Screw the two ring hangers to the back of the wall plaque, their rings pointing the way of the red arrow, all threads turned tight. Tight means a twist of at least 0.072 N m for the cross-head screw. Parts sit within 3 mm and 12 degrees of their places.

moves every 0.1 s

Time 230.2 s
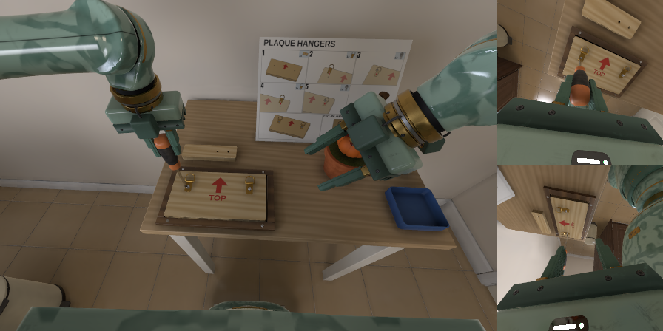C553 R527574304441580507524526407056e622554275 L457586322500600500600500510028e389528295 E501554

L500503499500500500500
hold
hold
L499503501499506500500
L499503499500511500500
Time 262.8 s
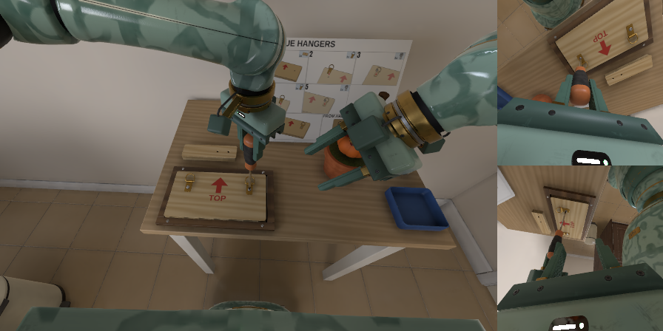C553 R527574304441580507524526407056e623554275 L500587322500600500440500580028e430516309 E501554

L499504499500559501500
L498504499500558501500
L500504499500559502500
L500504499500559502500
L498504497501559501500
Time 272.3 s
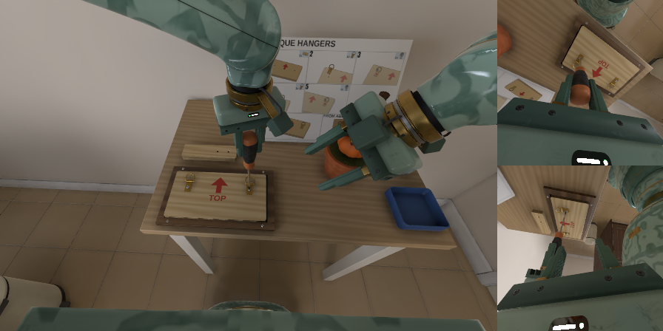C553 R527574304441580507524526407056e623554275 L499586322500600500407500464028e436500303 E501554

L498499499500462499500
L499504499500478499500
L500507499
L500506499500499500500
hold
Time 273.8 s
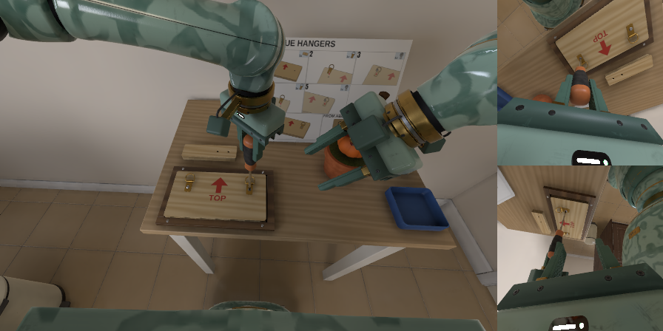C553 R527574304441580507524526407056e623554275 L500587322500600500439500580028e430515309 E501554

L499504499500558501500
L498504499500559501500
L498504499500560501500
L499504499500559502500
L499504499500558502500
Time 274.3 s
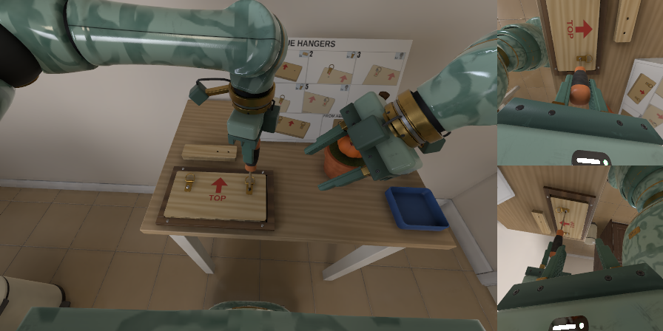C553 R527574304441580507524526407056e622554275 L500587321500600500541500591028e428526311 E501554

L498504499500559501500
L498504499500559501500
L498504499500558501500e497528501
L497504499500559501500e500529501
L497504499500558501500e499527500
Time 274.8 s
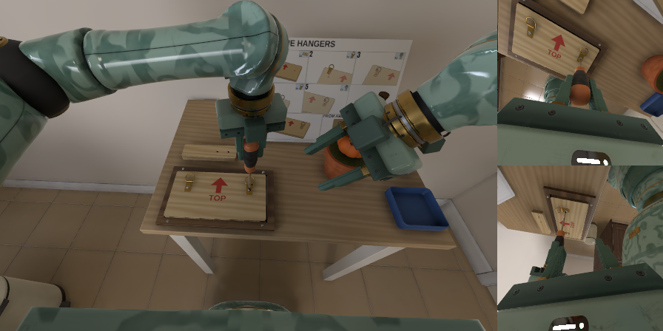C553 R527574304441580507524526407056e622554275 L499587320500600501600500497028e428541312 E501554

L497504499500558501500e500526499
L497504501499559501500
L497504501499557501500
L498504501499549501500
L498503499500540501500
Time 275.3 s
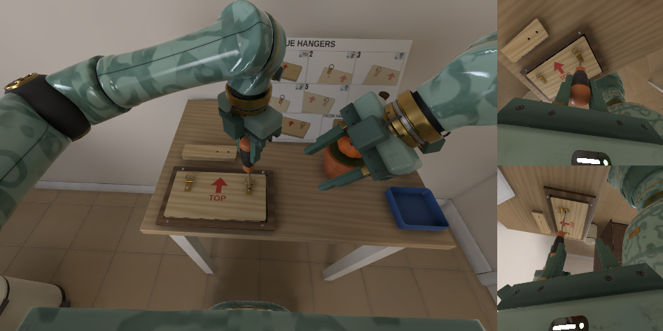C553 R527574304441580507524526407056e623554275 L499587321500600501562500421028e429549312 E501554

L499500499500523501500
L498496500499506500500
L499495500499487500500e500494501
L500497499500471500500
L501499499500457500500
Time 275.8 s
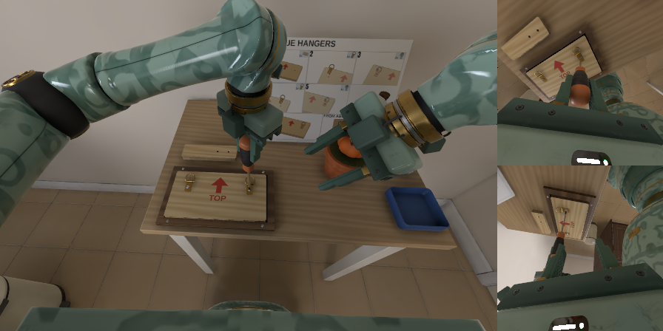C553 R527574304441580507524526407056e623554275 L499586320500600500580500440028e429546312 E501554

L500499500500448499500
L501498500500443499500
L501498500500442499500e499479500
L502499499501442499500
L501499499501442499500
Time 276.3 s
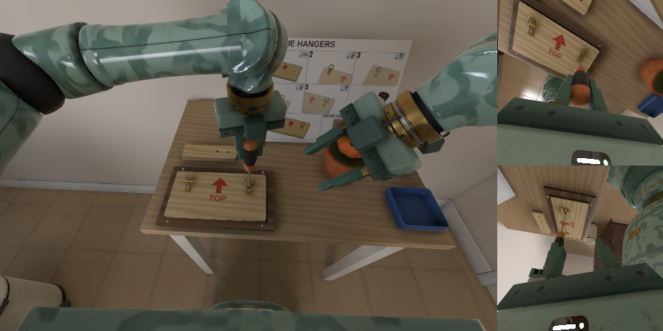C553 R527574304441580507524526407056e623554275 L500586320500600501595500532028e427537312 E501554

L501499500500442499500
L501499502499443499500
L501499501500443499500
L500499501500443499500
L500498500500442499500
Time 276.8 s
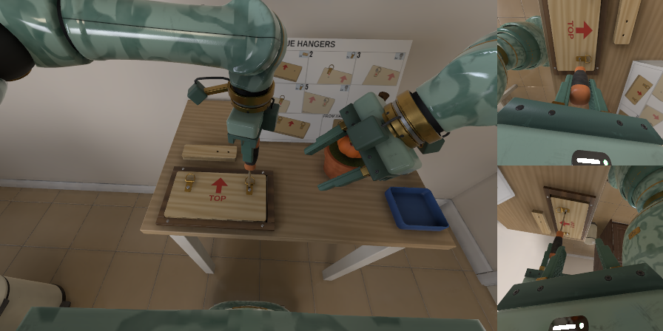C553 R527574304441580507524526407056e623554275 L500586321500600500517500599028e428524311 E501554

L500498501500443499500
L499499501500443499500
L499499500500443499500
L499499500500443499500
L499499500500442499500
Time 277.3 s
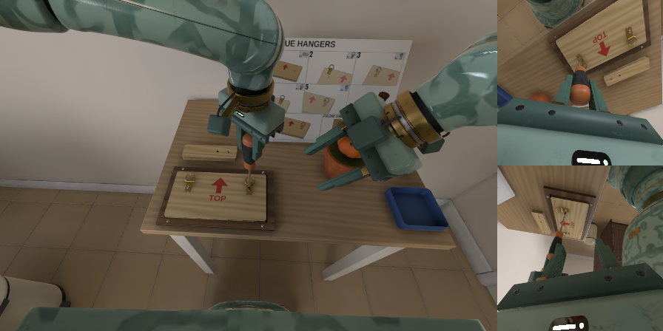C553 R527574304441580507524526407056e623554275 L499586322500600501422500563028e431512308 E501554

L499499500500443499500
L499498500500442499500
L499498500500443499500
L499499499500444499500
L498499499500452499500e506488493
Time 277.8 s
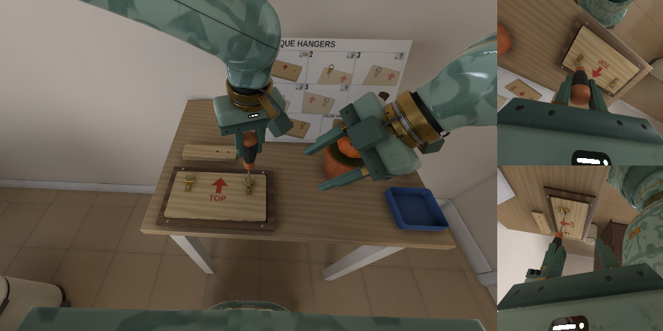C553 R527574304441580507524526407056e623554275 L499586322500600500407500463028e436500303 E501554

L498500499500462499500e502495497
L500504499500479500500
L500507500500493500500
L500506499
hold
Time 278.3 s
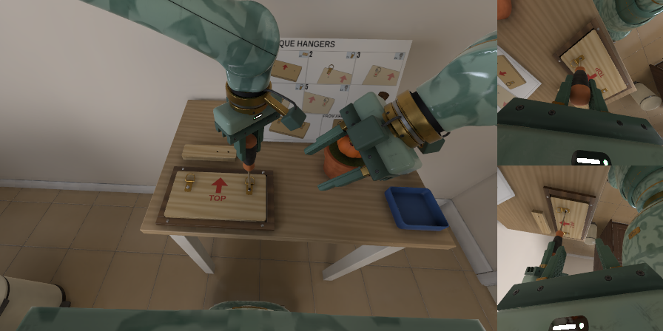C553 R527574304441580507524526407056e623554275 L499587322500600500420500440028e437499302 E501554

L499503500
hold
L499503500500503500500
L500503500500515501500
L500503500500531501500
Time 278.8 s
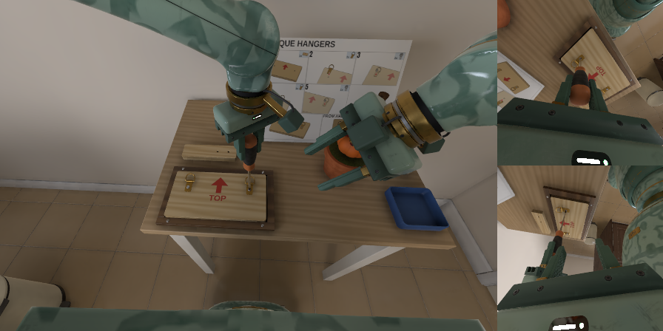C553 R527574304441580507524526407056e623554275 L499587322500600500412500452028e436500303 E501554

L500503500500546501500
L500503500500556501500
L500503500500559501500
L500503500500560501500
L500503499500560501500
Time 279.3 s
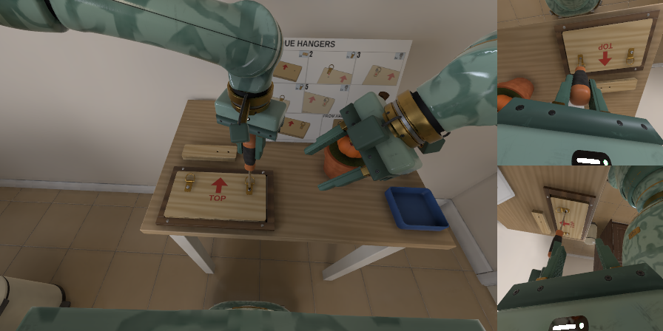C553 R527574304441580507524526407056e623554275 L500587322500600500413500550028e431511308 E501554

L501503499500561502500
L500503499500561502500
L498503499500561501500
L498503499500561501500
L500503499500561502500
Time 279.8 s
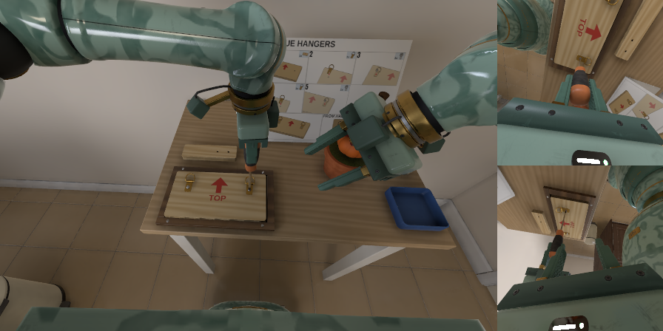C553 R527574304441580507524526407056e623554275 L500587321501600500505500600028e428524311 E501554

L499504499500560502500
L498504499500561501500
L498504499500561501500e496527502
L497504499500561501500e499529502
L497504499500560501500e500528501
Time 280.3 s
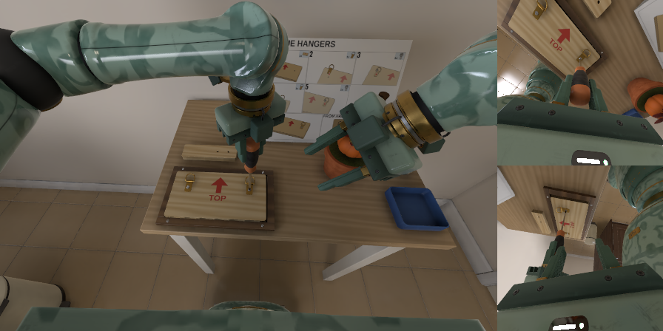C553 R527574304441580507524526407056e623554275 L500587320500600500592500540028e428536312 E501554

L497504499500558501500e500526500
L497504499500551501500
L498504499500541501500
L499504501499524501500
hold
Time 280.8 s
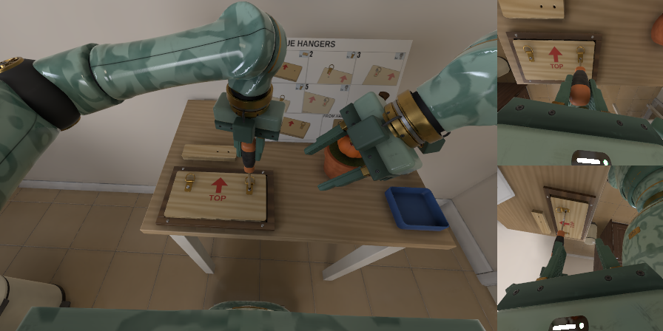C553 R527574304441580507524526407056e623554275 L499587321500600500596500472028e428544312 E501554

L499504500
hold
L498504499500502500500
L499504499500506501500
L499504500499511501500
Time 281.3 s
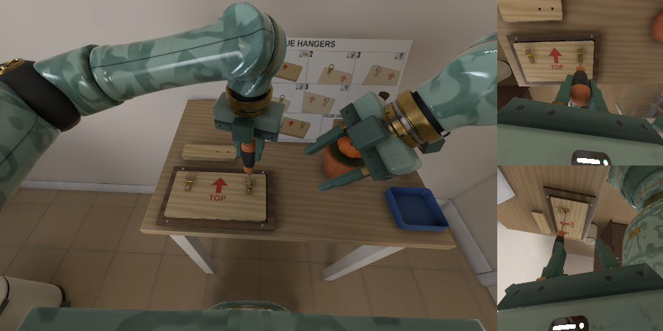C553 R527574304441580507524526407056e623554275 L499587320500600501594500467028e428545312 E501554

L499504500499513501500
L499504500499514501500
L499504500499514501500
L498504500499514500500
L498504500499514500500
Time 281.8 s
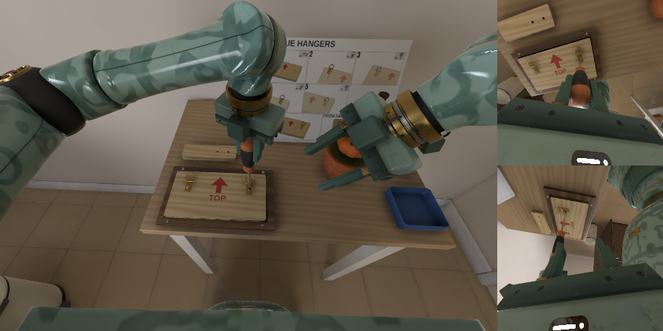C553 R527574304441580507524526407056e622554275 L499587321500600501584500446028e428547312 E501554

L499504500499514501500
L499504499500511501500
L499504499500508501500
L498504500499506500500
L498504500499506500500
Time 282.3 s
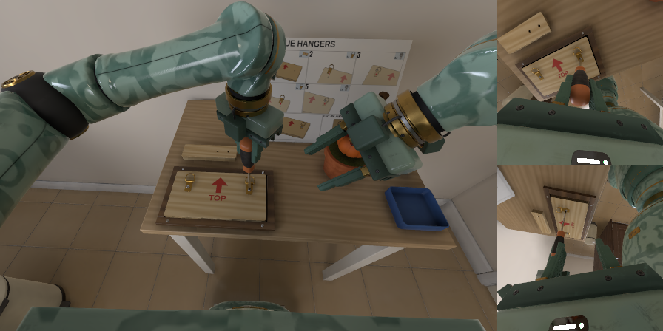C553 R527574304441580507524526407056e623554275 L499587321501600501576500434028e429548312 E501554

L499504500499506501500e502508499
L499504500499506501500
L499504500499505501500
L499504499500505501500
L499504499500506501500
